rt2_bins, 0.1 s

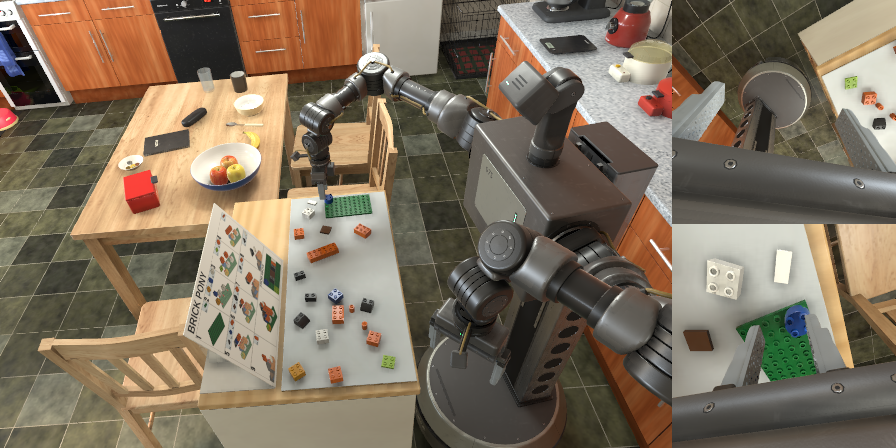R 495 -473 73, 1 0 -100, -29 -96 0, 41. L 350 339 302, 0 0 -100, 64 -77 0, 110. Base. Camera 600 730 1078, -8 -72 -69, -98 19 -8

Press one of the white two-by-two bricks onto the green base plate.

0 136 132 129 128 128 115 159 128 128 128 128 128 128 0 128 128 128
